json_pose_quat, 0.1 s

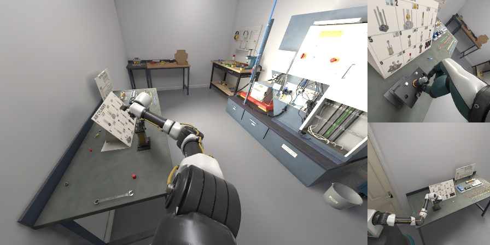R 457 -661 1039, 1 0 -100, 69 -72 1, 8, tips 18 30 124, 16 61 126, 7 45 70, -10 42 62, -21 40 56. Base. Head -74 35. Camera 22 -92 1510, 21 -79 -58, -96 -27 1
{"arm": {"position": [0.457, -0.661, 1.039], "rotation": [0.002, 0.928, 0.372, 0.005], "gripper": 0.008, "thumb": [0.018, 0.030, 0.124], "index": [0.016, 0.061, 0.126], "middle": [0.007, 0.045, 0.070], "ring": [-0.010, 0.042, 0.062], "little": [-0.021, 0.040, 0.056]}, "base": [0.000, 0.000, 0.000], "head": [-1.300, 0.608]}

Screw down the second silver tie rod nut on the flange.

{"arm": {"position": [0.457, -0.662, 1.039], "gripper": 0.003, "thumb": [0.005, 0.034, 0.124], "index": [0.028, 0.057, 0.126], "middle": [0.007, 0.045, 0.069], "little": [-0.021, 0.041, 0.056]}, "head": [-1.299, 0.608]}
